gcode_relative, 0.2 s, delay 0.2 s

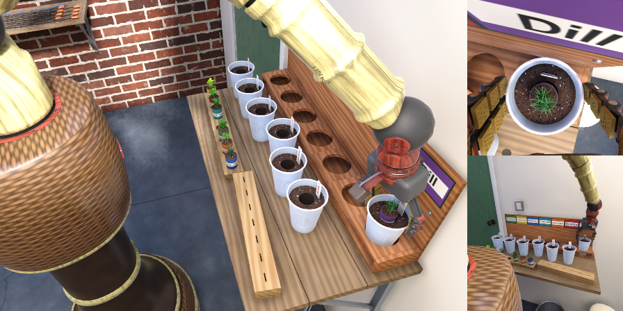R 631 -519 122, 26 0 -96, -1 -100 0, 93. Base. Camera 168 -741 722, 32 64 -70, 86 -50 -6

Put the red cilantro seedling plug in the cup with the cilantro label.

G91 G1 X-1.0 Y4.6 Z31.7 A0.0 B0.2 C0.0 S93.0
